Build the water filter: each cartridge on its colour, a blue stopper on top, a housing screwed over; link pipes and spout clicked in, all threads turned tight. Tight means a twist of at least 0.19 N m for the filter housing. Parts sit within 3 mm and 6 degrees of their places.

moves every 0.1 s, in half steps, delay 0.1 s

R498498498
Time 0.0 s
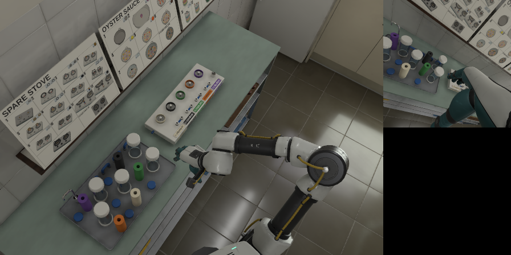C559 R519786379500600500431500572096t515488623i521606624m504606625r487607622l472604602e605703347

hold
Ri501500500r500489501l500498501
Ri502500500m501500500r500458494l502476507
Rm502500500r502436467l506446496
Rm502500500r503447447l507438468
Ri501500500r502475452l504460454
hold
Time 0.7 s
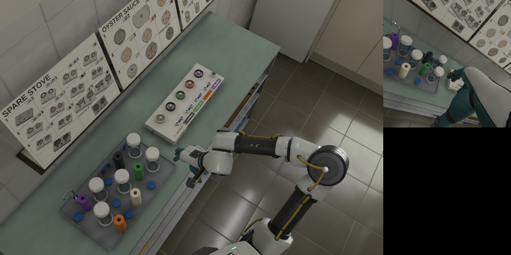C559 R519786379500600500431500572096t515488623i523606624m506606625r489544593l477552599e605703347

Rl501500485
Rr500500498l501500497
R497492496l501500498
R497478496e506488501
R500462498r500500499l500500498e506470501
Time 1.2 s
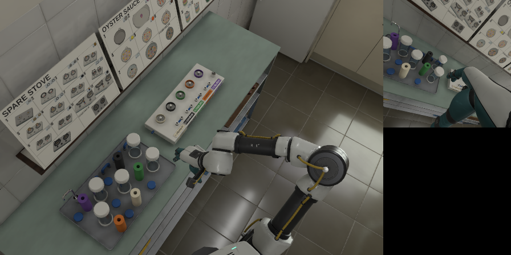C559 R519786379500600500431500572096t515488623i524605624m506606625r490540567l479539563e606703347

R500446498l500500498e506454501
R497440496e506452499
R497446496e504454499
R498452498e503458504
R498456498e503458506
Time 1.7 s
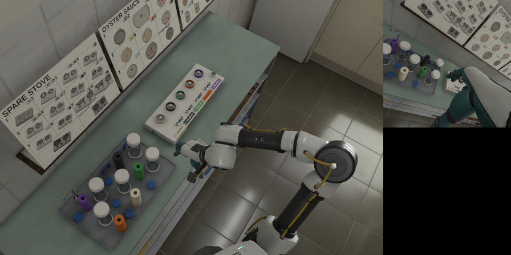C559 R519774378500600500431500572096t515488623i524605624m506606625r490540566l478539560e606691345

R496452501e503456504
R496454499e503458506
R496460499e501460506
R498472498e498462511
R498486498
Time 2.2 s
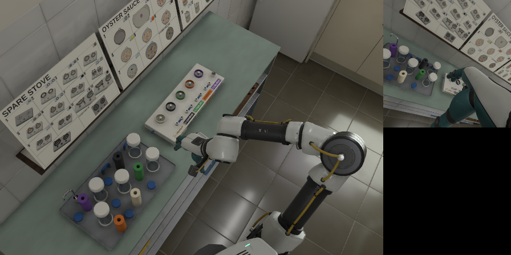C559 R519763379500600500431500572096t515488623i524605624m506606625r490540566l478539560e605679345

hold
hold
hold
hold
hold
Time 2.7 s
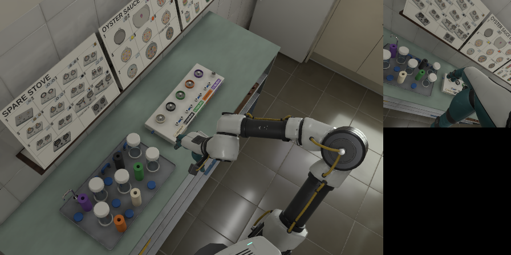C559 R519762379500600500431500572096t515488623i524605624m506606625r490540566l478539560e604676346

hold
R493496497498502502500
R491496495495506505500
R487496496490510510500
R485496494484514515500
R481494493479518518500
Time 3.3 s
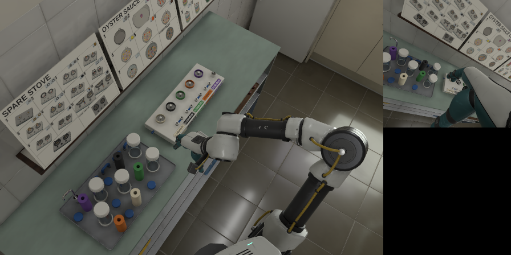C559 R518761378497600496433500574096t515488623i524605624m506606625r490540566l478539560e604677346

R479492494475522520500
R472488493470526525500
R471486495464528528500
R469484495459532531500
R467482499453536534500
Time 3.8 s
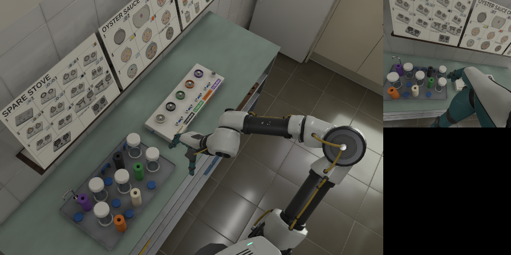C559 R512760376475594476448508585096t515488623i524605624m506606625r490540566l478539560e608683351

R466476504447542535500
R467472510441544536500
R468470514437546537500
R470468523432550540500
R475468531426552539500
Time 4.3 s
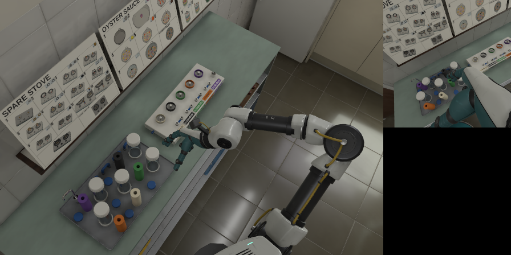C559 R503753377437563455474538589096t515488623i524605624m506606625r490540566l478539560e615695359

R481468542418552540500
R486470551412554541500
R494474562408554542500
R502482571400554542500
R511494577396552542500
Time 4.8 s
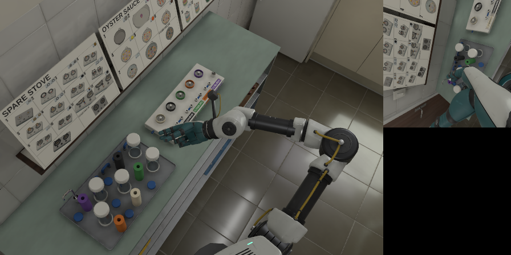C559 R498744389405504468486585551096t515488623i524605624m506606625r490540566l478539560e621715365

R520506584389552541500
R527520589385550542500
R536536591380548543500
R542550592378546545500
R548560591379544549500
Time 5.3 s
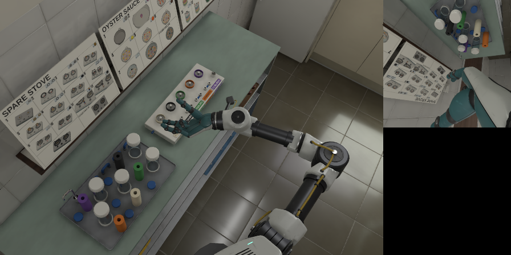C559 R504746413411467530458587472096t515488623i524605624m506606625r490540566l478539560e626741366

R552568591383546552500
R554570592390548555500
R557572596394550559500
R554580590399548560500
R548590579403546559500
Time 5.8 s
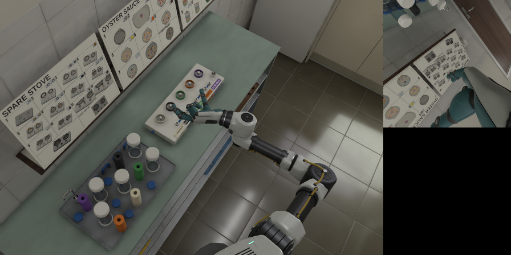C559 R520764439446493584416507446096t515488623i524605624m506606625r490540566l478539560e625769360

R538606567401544560500
R525618549403540559500
R508624533406538555500
R492620526413538547500
R477602522427536535500
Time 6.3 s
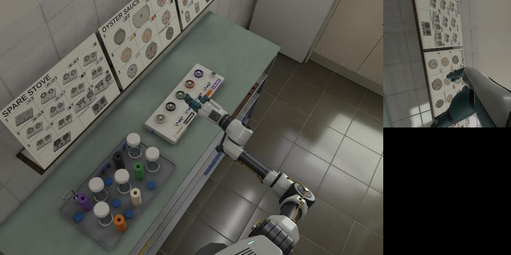C559 R529794454467547582421438504096t515488623i524605624m506606625r490540566l478539560e613792352

R469580521442532518500
R465556518456528501500
R462538513464522492500
R456528505466518490500
R451522498468512491500
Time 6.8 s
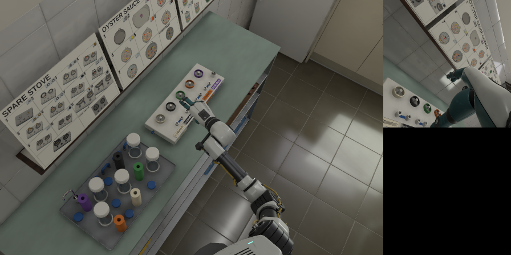C559 R522815458477578558439442554096t515488623i524605624m506606625r490540566l478539560e590805351

R445516489470508491500
R444510481470506489500
R441504476470504489500
R440498472472500491500
R442494467474498492500
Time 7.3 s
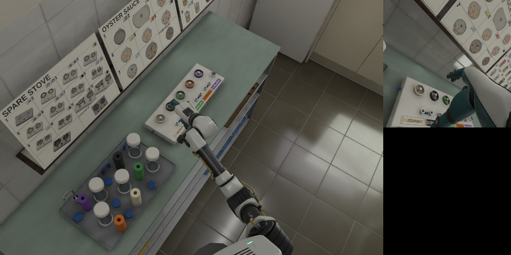C559 R510820455488593536439465571096t515488623i524605624m506606625r490540566l478539560e569805354

R443488465474498492500
R447484462476496492500
R451482464480494491500
R455482463483494493500
R459480464483494493500
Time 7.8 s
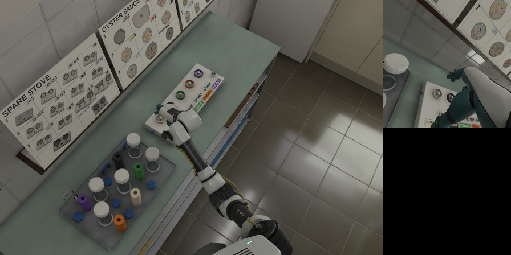C559 R496819446494599515436485575096t515488623i524605624m506606625r490540566l478539560e552801356

R466480467485494494500
R471480473487496494500
R475482474491496495500
R480484479493496497500
R485488482493496497500
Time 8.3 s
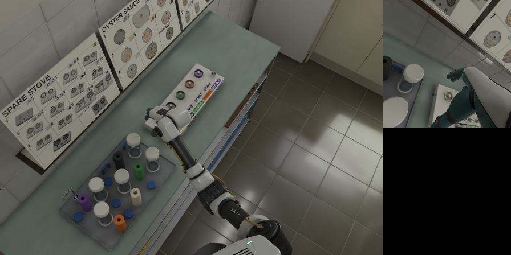C559 R488815439499600503432497573096t515488623i524605624m506606625r490540566l478539560e543797356

R490490488
hold
hold
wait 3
R499494496
R499492494
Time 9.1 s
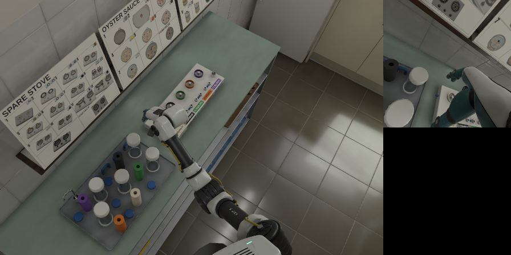C559 R486814436500600500431500572096t515488623i524605624m506606625r490540566l478539560e540796356

hold
hold
hold
B499500502
B495502511
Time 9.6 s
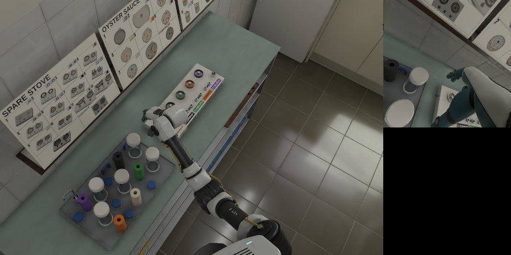C559 R486813436500600500431500572096t515488623i524605624m506606625r490540566l478539560e540796356

B488505525
B481508540
B474511553
B469512564
B465513571
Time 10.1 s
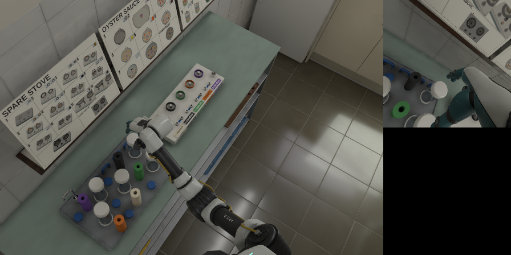C559 R468814419500600500422500563096t515488623i524605624m506606625r490540566l478539560e534796348

B463514576
B463514577
B464513574
B467512568
B471511560
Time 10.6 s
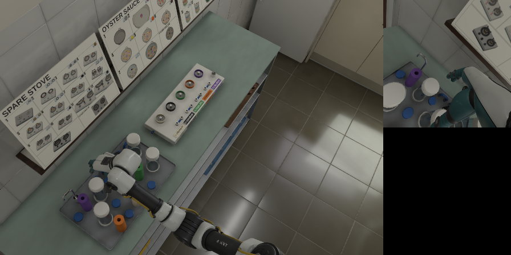C559 R441813377500600500408500540096t515488623i524605624m506606625r490540566l478539560e523796327

B477509548
B483507535
R500498500 B491504519
hold
hold
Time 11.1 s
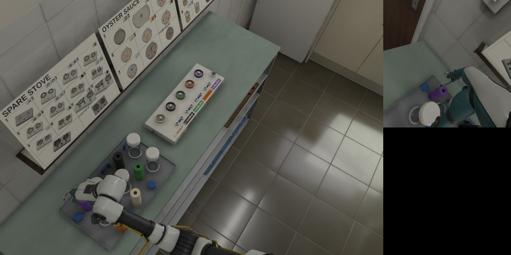C559 R432813354500600500404500527096t515488623i524605624m506606625r490540566l478539560e519795313

hold
hold
hold
hold
hold
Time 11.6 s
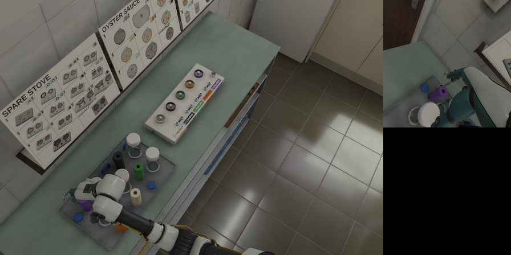C559 R432813354500600500404500528096t515488623i524605624m506606625r490540566l478539560e519796313

hold
hold
hold
hold
R505494495500510500500t500511501i500485501m500488500
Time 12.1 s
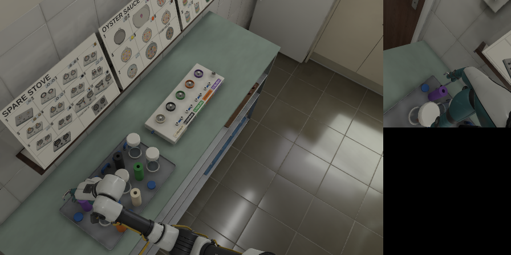C559 R432814354500600500404500528096t515488623i524605624m506606625r490540566l478539560e519796313

R509492492500522500500
R512490490500532500500t500513501i500487500m500488500
R514490489500538500500t500512500i500490500m500488500
R520494486500540500500t500513500i500489500m500488500
R528500483502540500500t500512500i500495500m500488500
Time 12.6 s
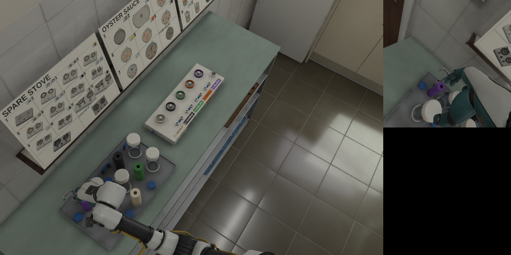C559 R434812353500600499413500549069t515504624i524587625m506589625r490540566l478539560e519797309

R539508477502540500500t500504500i500496500m500495500
R548514472500540500500t500504500i500498500m500496500
R554518472500540500500t500504500i500496500l501500499
R555520480500540498500t501518498i499490499m500491498r500501498l501500497
R553522487500540498500t500506499i500496499m500496499r500501500l500500499
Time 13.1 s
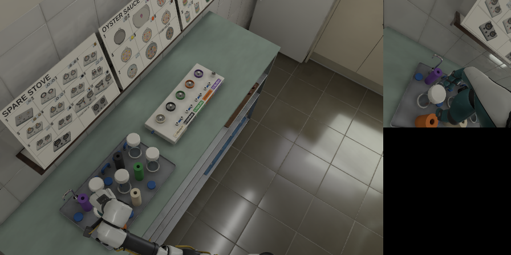C559 R445816348499600500435499576050t515514624i524579625m506580625r490540566l479539560e523804299

R547524492500540498500t500497500i500502500m500501500r500500501
R542528495500540498500l500500501
R536532498502540498500
R524540498502540500500
R513548496500538500500
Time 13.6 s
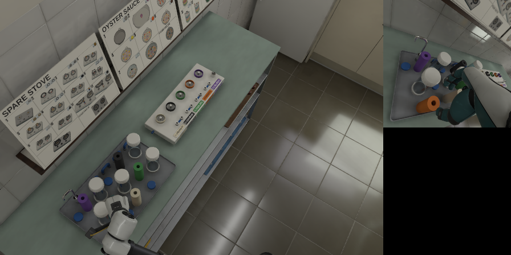C559 R455823347500600500464500593050t515515624i523579625m506579625r490540566l478539559e529809293

R506546497500530500500
R502536498500520500500
R500520498500510500500
R502506498500504500500
R502496498
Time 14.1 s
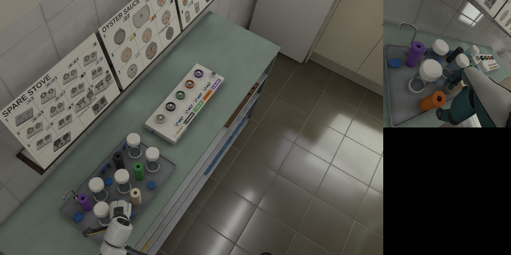C559 R456833347500600500483500599050t515514624i523579625m506579625r490540566l478539559e530810290

hold
hold
hold
R500512498
R500528498
R502536498
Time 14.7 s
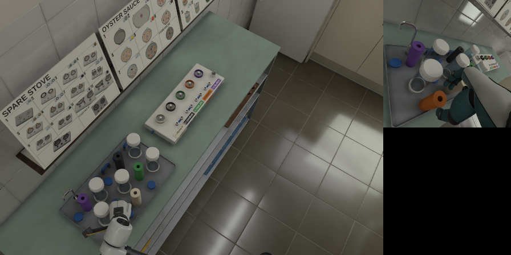C559 R456835347500600500483500599050t515514624i523579625m506579625r490540566l478539559e530810290

R502530498
R502524498
R502518498
R502508498
hold
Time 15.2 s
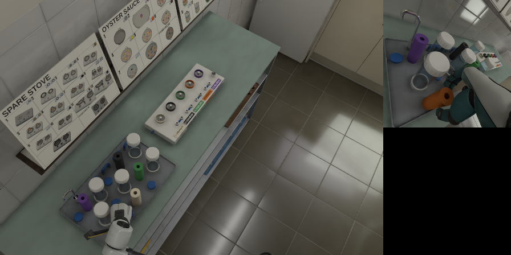C559 R456842347500600500483500599050t515514624i523579625m506579625r490540566l478539559e532811290

hold
Rt500507500i500494500m500494500
Rt500513500i500488500m500488500
Ri500488500m500488500
Rt500503500i500499500m500499500r500500499
Rt501508498i500499499m500499499r500500498l500500499
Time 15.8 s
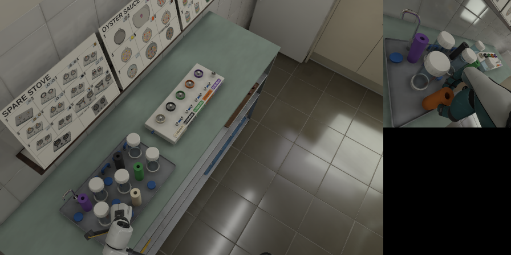C559 R456842347500600500483500599033t515522625i524570626m506570626r490540566l478539559e532811290

Rt501515496i499496498m500497497r500500497l501500497
R502494498t501516496i499493498m500493497r500500497
R504480499t501515496i499490498m500491497r500500497
R506462501m500491498r500500497l501501498
R514448510r500500497l501501498
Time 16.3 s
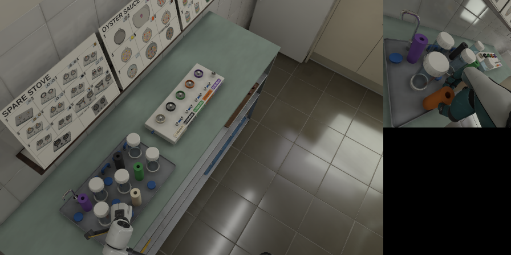C559 R456840347500600500483500599031t515525624i524571625m506571624r490540562l479539556e532811290

R527444518l500501498
R555454537i499492499r500500497l500500498
R580468551
R598484560r500501497l500501498
R600490562
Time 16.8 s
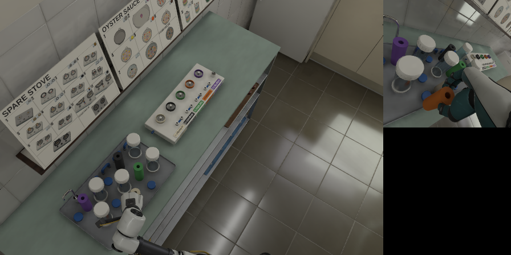C559 R468830356500600500483500599031t515525624i524571625m506571625r490540559l479540553e537813297

R597494567
R591492572
R584490579500502500500i499492498r500501499l500501499
R576488588
R563484595
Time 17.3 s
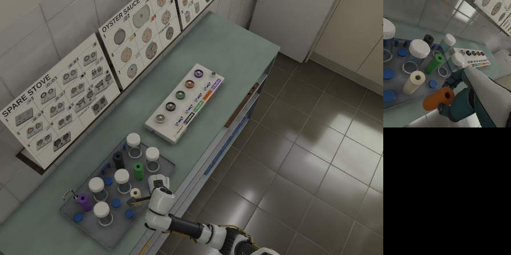C559 R491830374500600500484500599031t515525624i524570625m506571625r490541557l478542551e562813320

R554480602502502500500r499501499
R544478606
R537478609500504500500
R533478610
R533478610
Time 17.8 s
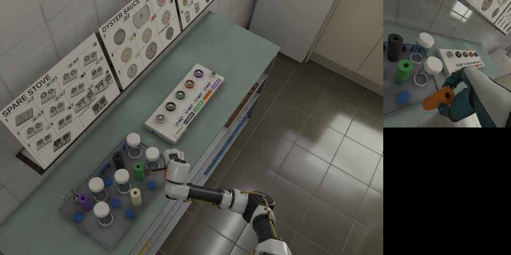C559 R503826401500600499486501599031t515525624i524570625m506571625r490542556l478542551e581794345

R535478610502502500500
R539480609
R546486606502504500500
R552490603
R555492598
